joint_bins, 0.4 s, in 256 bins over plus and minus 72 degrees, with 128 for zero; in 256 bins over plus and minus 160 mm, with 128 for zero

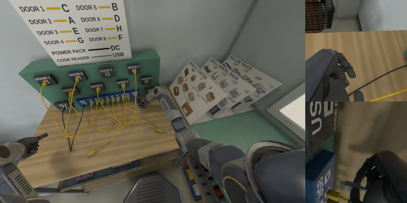R joints -3 43 -12 54 44 -68 118, 653 32 78, 38 91 -16, 0 -17 -98, 0, tips 17 35 107, 19 55 109, 6 45 63, -10 43 56, -22 42 51. L joints 94 24 -50 120 21 -94 89, 392 472 173, 71 -23 -66, 10 -91 41, 14, tips 17 -27 107, 17 -68 108, 7 -43 74, -10 -40 66, -22 -39 59. Torso joints 608. Base. Head -9 48. Camera 111 -12 648, 66 -11 -74, -16 -99 0

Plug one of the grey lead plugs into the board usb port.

128 128 128 128 128 128 128 1 127 121 134 126 134 134 128 129 127 128 128 128 128 128 128 128 128 128 128 128 128 128 37 128 128 128 128 128 128 128 128 128 128 128 128 128 128 128 128 128 128 128 128 128
